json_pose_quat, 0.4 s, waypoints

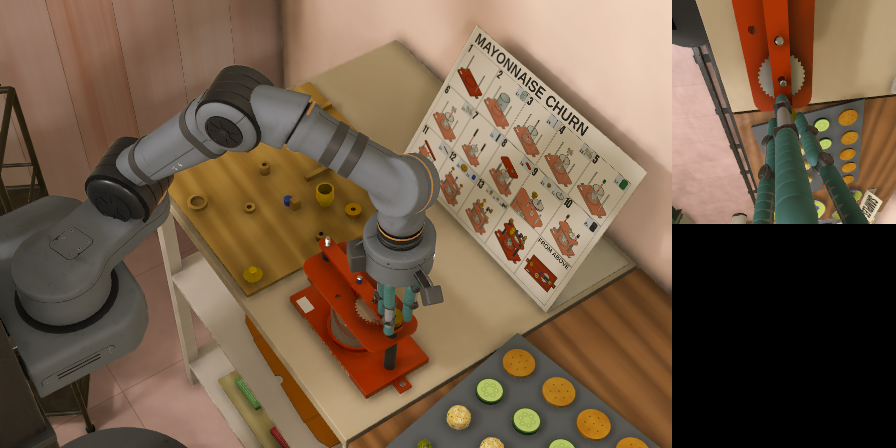R 455 -288 975, 0 0 -100, 79 61 0, 27. Base. Camera -110 -977 2265, 35 53 -77, 83 -55 0
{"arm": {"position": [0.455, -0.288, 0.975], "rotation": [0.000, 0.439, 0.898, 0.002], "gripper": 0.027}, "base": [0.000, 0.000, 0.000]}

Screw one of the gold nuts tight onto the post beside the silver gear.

{"arm": {"position": [0.457, -0.288, 0.976], "rotation": [0.000, 0.437, 0.899, 0.001], "gripper": 0.042}}
